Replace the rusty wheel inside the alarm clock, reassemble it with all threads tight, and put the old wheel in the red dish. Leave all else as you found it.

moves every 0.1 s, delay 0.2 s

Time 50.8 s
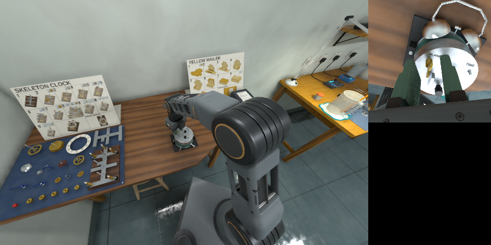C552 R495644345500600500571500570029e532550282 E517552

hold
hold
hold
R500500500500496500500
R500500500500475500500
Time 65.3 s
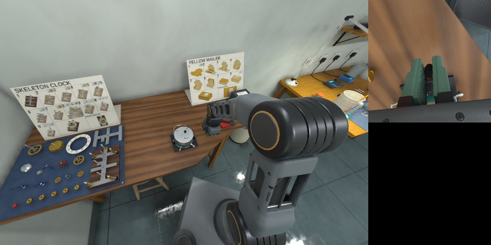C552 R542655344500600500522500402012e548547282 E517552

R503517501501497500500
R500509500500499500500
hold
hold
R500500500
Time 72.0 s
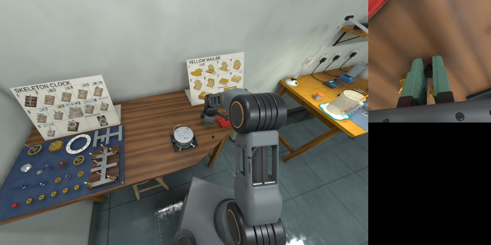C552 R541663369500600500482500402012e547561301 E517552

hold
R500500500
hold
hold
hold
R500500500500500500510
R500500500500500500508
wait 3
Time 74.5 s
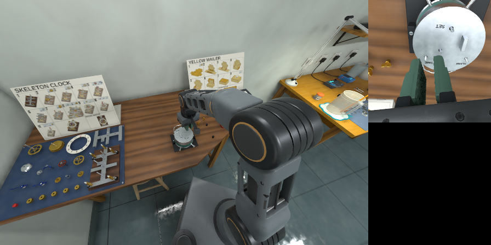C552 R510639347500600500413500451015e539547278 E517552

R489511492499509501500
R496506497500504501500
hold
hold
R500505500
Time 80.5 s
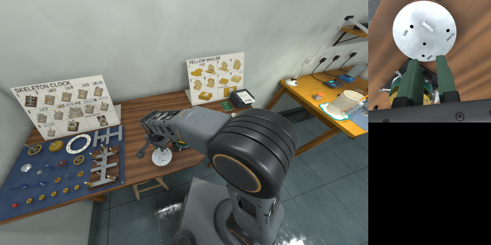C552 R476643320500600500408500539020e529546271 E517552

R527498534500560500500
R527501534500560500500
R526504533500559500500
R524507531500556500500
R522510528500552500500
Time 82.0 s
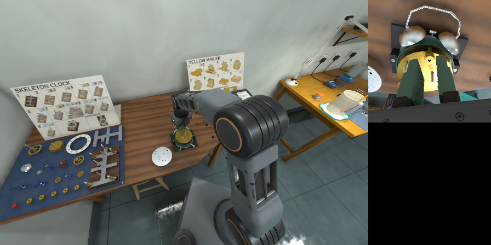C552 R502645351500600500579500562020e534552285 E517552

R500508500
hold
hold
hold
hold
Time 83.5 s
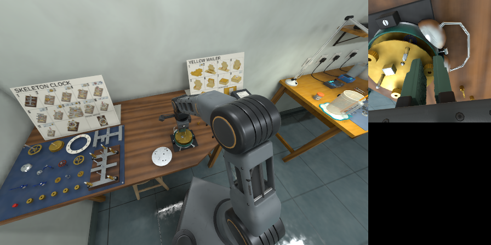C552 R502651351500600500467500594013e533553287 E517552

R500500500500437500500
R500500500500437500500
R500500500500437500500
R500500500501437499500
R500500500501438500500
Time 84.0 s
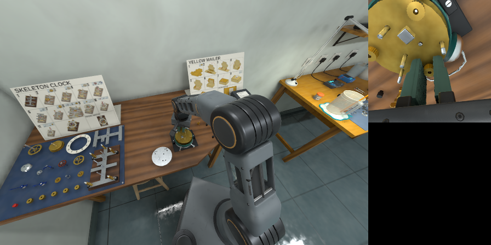C552 R502651351500600500401500511013e533553287 E517552

R500500500501438500500
R500500500500437500500
R500500500500437499500
R500500500501437499500
R500500500501437500500
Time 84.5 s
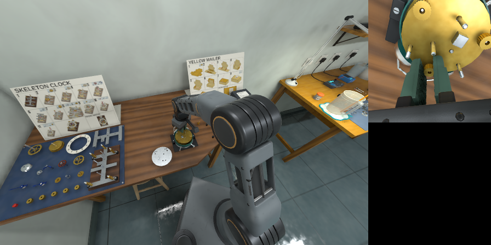C552 R502651351500600500447500415013e533553287 E517552

R500500500500438500500
R500500500500438500500
R500500500501437500500
R500500500501437500500
R500500500501437500500
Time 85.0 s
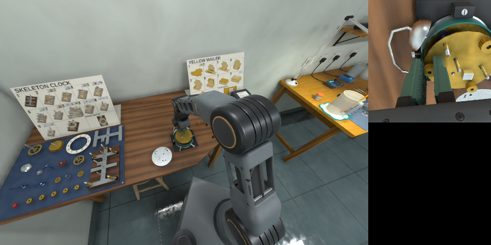C552 R502651351500600500554500416013e533553288 E517552

R500500500500437500500
R500500500500442500510
R500500500500463500507
R500500500500485500500
hold
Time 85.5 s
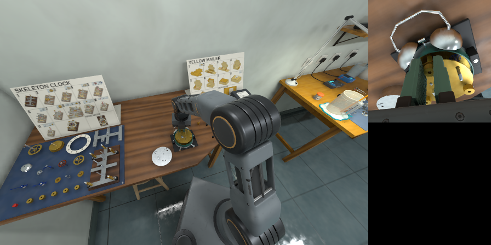C552 R502651351500600500599500510013e533553288 E517552

R500500500500504500500
R500500500500525500500
R500500500500548500500
R500500500500560500500
R500500500500563500500
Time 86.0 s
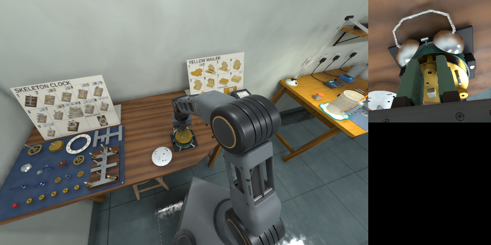C552 R502651351500600500599500510020e533553288 E517552

R500500500500563500500
R500500500500563500500
R500499500500563500500
R500499500499563501500
R500500500499562501500
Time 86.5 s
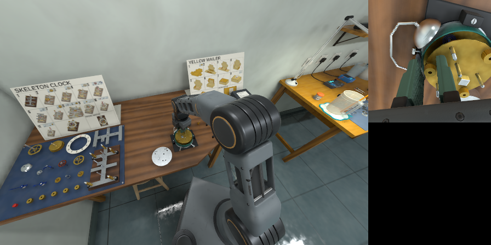C552 R502651351500600500554500416020e533553287 E517552

R501500500500562500500
R500500500500563500500
R500500499500563500500
R500500500499563500500
R500500500499563500500
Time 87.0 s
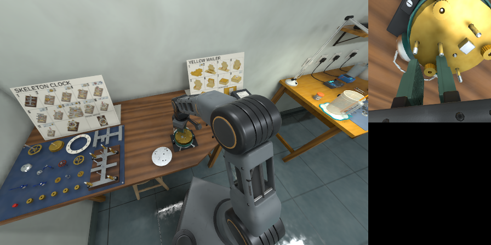C552 R502650351500600500447500415020e533553287 E517552

R500500500500562501500
R500500500500562500500
R500500500500563500500
R500500500500563500500
R500500500500563501500
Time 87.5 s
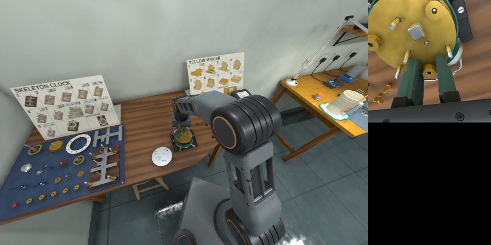C552 R502651351500600500401500511020e533553287 E517552

R500499500500562501500
R501500500499562500500
R501500500499563500500
R500500500500563500500
R500500500500563500500
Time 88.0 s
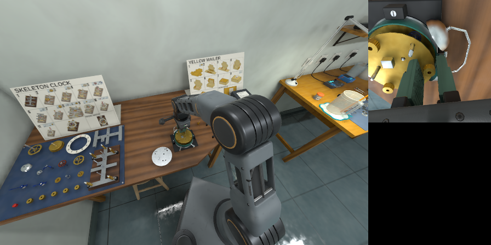C552 R502650351500600500467500594020e533553287 E517552

R500500499500562500500
R500500500500558500500
R500500500500538500500
hold
hold
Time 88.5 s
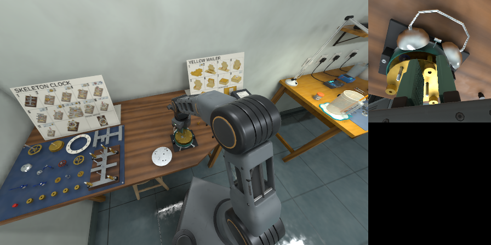C552 R502651351500600500569500572020e533553287 E517552

R500500500500500500500
hold
hold
R500500500500500500480
hold
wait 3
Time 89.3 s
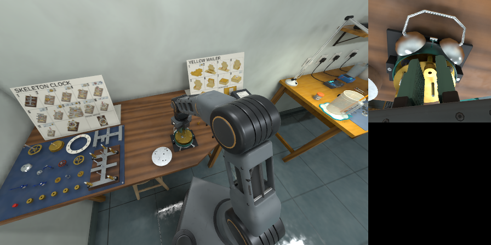C552 R502651351500600500579500562015e533553287 E517552

hold
R500500500500496500500
R500500500500475500500
R500500500501452500500
R500500500501440500500
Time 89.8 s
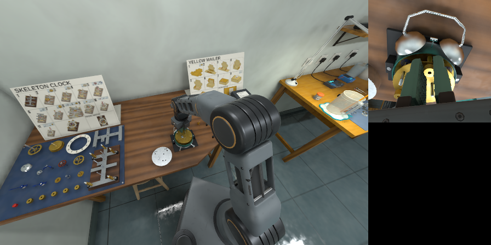C552 R502651351500600500575500566013e533553288 E517552

R500500500500438500500
R500500500500437500500
R500500500500437500500
R500500500501437500500
R500500500501437500500
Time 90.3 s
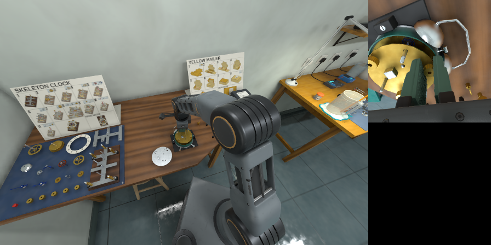C552 R502651351500600500489500599013e533553287 E517552

R500500500501437500500
R500500500501438500500
R500500500501438500500
R500500500501437500500
R500500500500437500500
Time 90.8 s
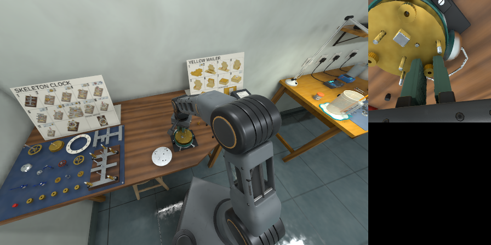C552 R502651351500600500403500522013e533553287 E517552

R500500500500437499500
R500500500501437500500
R500500500501437500500
R500500500500438500500
R500500500500438499500
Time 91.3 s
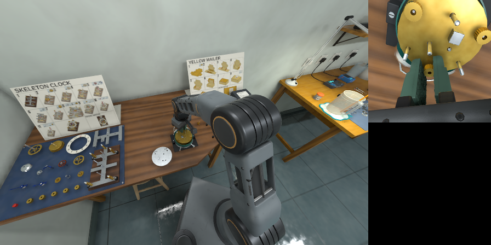C552 R502651351499600500438500421013e533553287 E517552

R500500500501437499500
R500500500501437500500
R499500500501437500500
R500500500500438500500
R500500500500437500500
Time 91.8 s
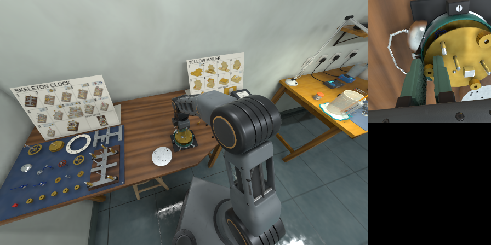C552 R502651351500600500544500410013e533553287 E517552

R500500500501437500500
R500500500501437500500
R500500500501442500510
R500500500500463500507
R500500500500485500500
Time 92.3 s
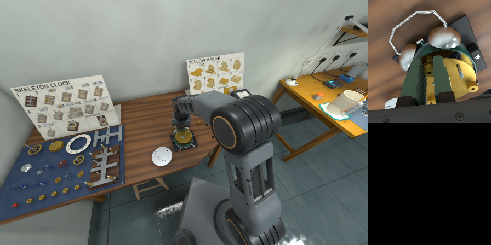C552 R502650351500600500600500501013e533553287 E517552

hold
R500500500500504500500
R500500500500525500500
R500500500500548500500
R500500499500561500500
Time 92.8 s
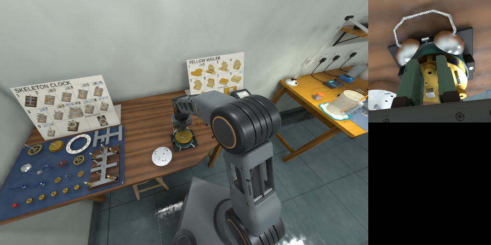C552 R502651351500600500598500518020e533553287 E517552

R500500500500563500500
R500500500500563501500
R500500500499562501500
R500500500499562500500
R500500500499563500500
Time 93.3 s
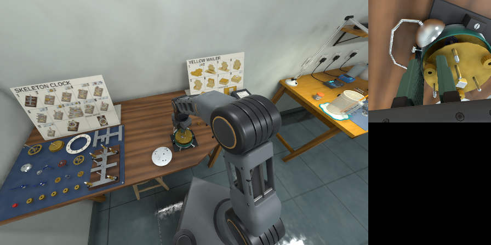C552 R502651351500600500563501422020e533553287 E517552

R500500500500563500500
R501499500500563500500
R500500500500562500500
R500500500500563500500
R500500500499563501500
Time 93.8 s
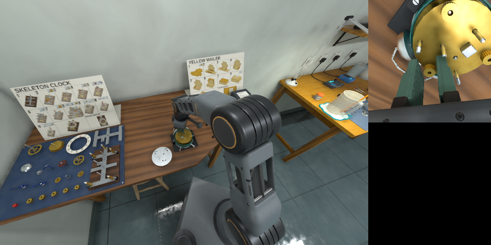C552 R502650351500600500457500410020e533553287 E517552

R500500500499563501500
R500500500500562500500
R500500500500562500500
R500500500500563500500
R501500500499559500500
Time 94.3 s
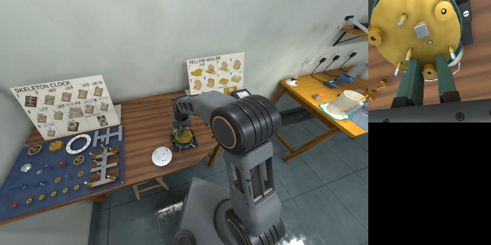C552 R502651351500600500400500500020e533553287 E517552

R500500500500538500500
hold
hold
hold
R500500500500500501480
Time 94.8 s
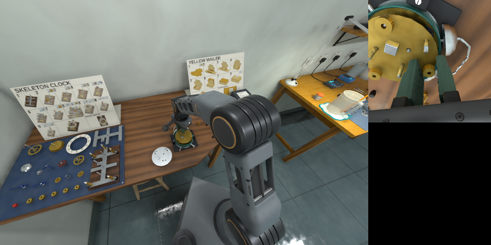C552 R502651351500600500422500562020e532553287 E517552

hold
R500499500500500500500
hold
R500500500
R500500500
R500500500500487500500
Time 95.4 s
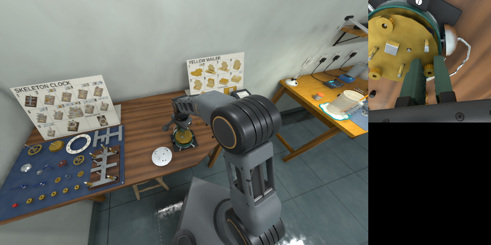C552 R502651351500600500422500562014e533553287 E517552

R500500500500463500500
R500500500500444500500
R500500500500438500500
R500500500501438500500
R500500500501438500500
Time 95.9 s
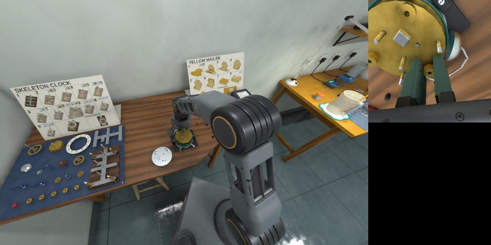C552 R502651351500600500402500522014e533553287 E517552

R500500500501437500500
R500500500500437499500
R500500500501437499500
R500500500501437500500
R500500500501437500500
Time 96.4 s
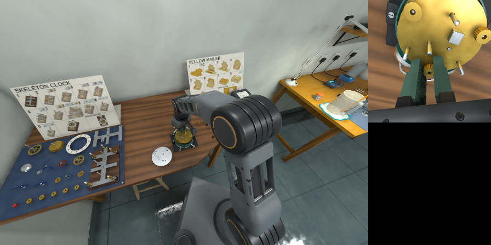C552 R502651351500600500438499422014e533553287 E517552

R500500500501437500500
R500500500501438500500
R500500500501438500500
R500500500501437500500
R500500500501437500500
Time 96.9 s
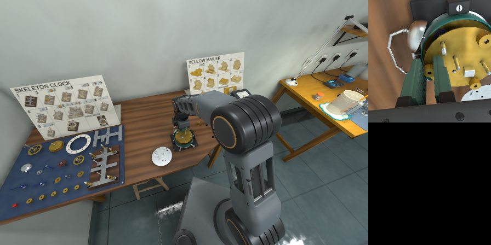C552 R502650351499600500544500410014e533553287 E517552

R500500500501437500500
R500500500501437500500
R500500500501451500510
R500500500501475500506
hold
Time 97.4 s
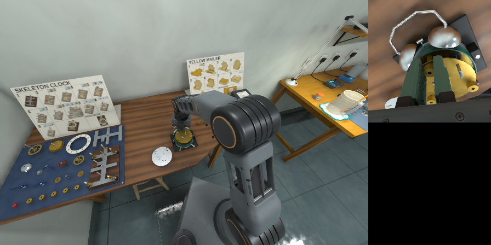C552 R502650351500600500600500501014e533553288 E517552

R500500500500499500500
R500500500500513500500
R500500500500535500500
R500500500500551500500
R500500500499557500500
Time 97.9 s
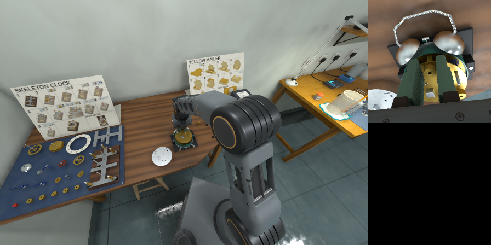C552 R502651351500600500598500517020e533553287 E517552

R500500500499558501500
R500500500500558500500
R500500500500557500500
R500500500500557500500
R501500500500558500500
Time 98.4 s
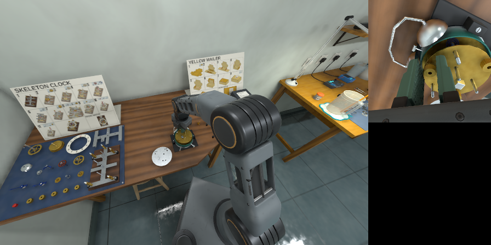C552 R502651351499600500576500435020e533553287 E517552

R500499500499558500500
R500500500499558501500
R500500500500558501500
R500500499500558500500
R500500500500557500500
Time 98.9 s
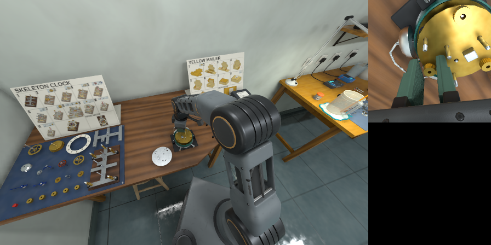C552 R502650351500600500473500404020e533553287 E517552

R500500500499557500500
R501500500499558500500
R500500500500558500500
R500500500500558500500
R500500500500545501480
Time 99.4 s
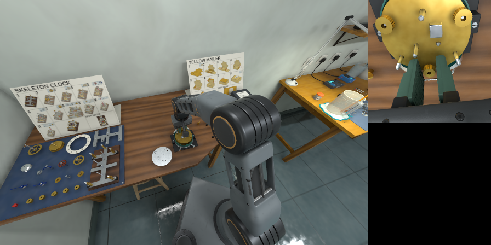C552 R502651351500600500404500474020e533553287 E517552

R500500500500523501500
hold
hold
R500499500500500500500
hold
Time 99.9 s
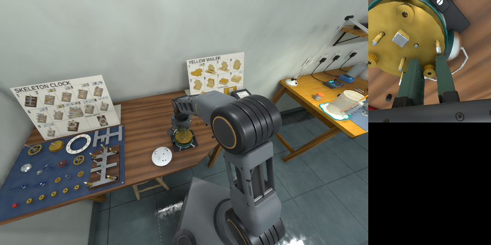C552 R502651351500600500406500535015e533553287 E517552

R500499500500488500500
R500499500500466500500
R500499500500449500500
R500499500501443500500
R500499500501442500500
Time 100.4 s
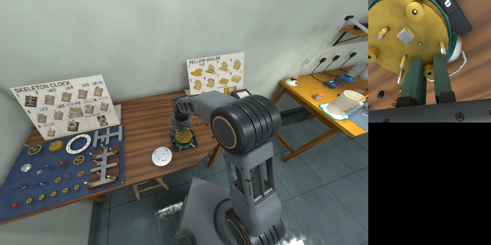C552 R502651351500600500403500523014e533553287 E517552

R500499500501442499500
R500499500501442499500
R500500500501442500500
R500500500500442500500
R500500500500443500500
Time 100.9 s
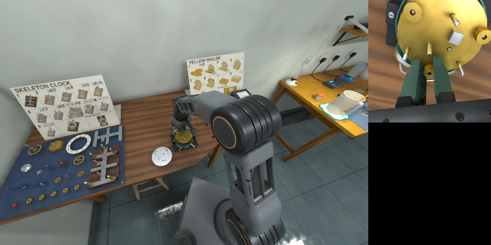C552 R502651351500600500437500422014e533553287 E517552

R500500500501443500500
R500500500501442500500
R500500500501442499500
R500500500501442499500
R500500500501442500500
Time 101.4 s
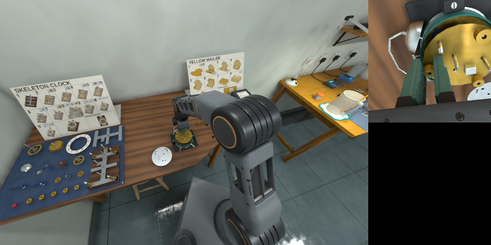C552 R502651351499600500535500406014e533553287 E517552

R500500500500442500500
R500500500500443500500
R500500500501443500500
R500499500501455500500
R500497499500476500500
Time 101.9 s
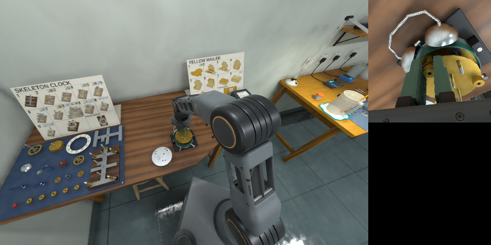C552 R502651351500600500596500472014e533553288 E517552

R500497500
R500498500
hold
hold
R501489500500503500500
